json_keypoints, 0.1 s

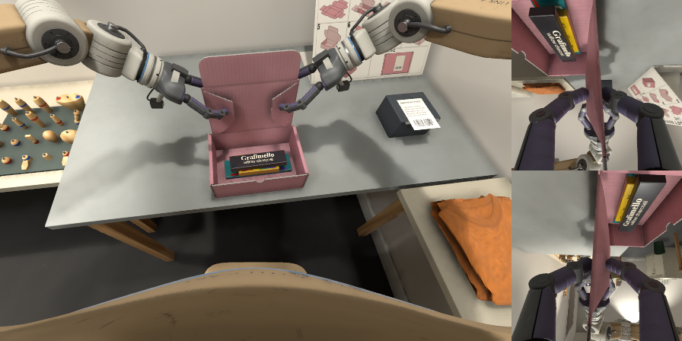R 505 -63 176, -10 76 -64, -99 -13 0, 14, tips 0 -12 145, 0 18 146. L 486 78 176, 10 -76 -64, 99 13 0, 12, tips 0 12 145, 0 -17 145. Base. Head 0 60. Camera 89 0 565, 50 0 -87, 0 -100 0
{"right": {"points": [516.9, -154.3, 252.8, 521.6, -60.9, 175.6, 488.0, -65.3, 175.7], "thumb": [0.0, -12.1, 144.5], "index": [0.0, 18.3, 145.9]}, "left": {"points": [473.6, 168.8, 253.0, 502.0, 79.9, 175.8, 469.8, 75.6, 175.8], "thumb": [0.0, 12.2, 145.0], "index": [0.0, -16.8, 145.5]}, "base": [0.0, 0.0, 0.000], "head": [0.000, 1.046]}

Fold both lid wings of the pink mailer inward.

{"right": {"points": [517.1, -154.4, 252.7, 515.0, -62.0, 175.6, 494.8, -64.6, 175.6], "thumb": [0.0, -8.9, 143.6], "index": [0.0, 12.6, 144.0]}, "left": {"points": [473.6, 168.8, 253.1, 495.9, 79.1, 175.9, 475.8, 76.4, 175.9], "thumb": [0.0, 7.8, 143.1], "index": [0.0, -11.4, 143.8]}, "head": [0.000, 1.044]}
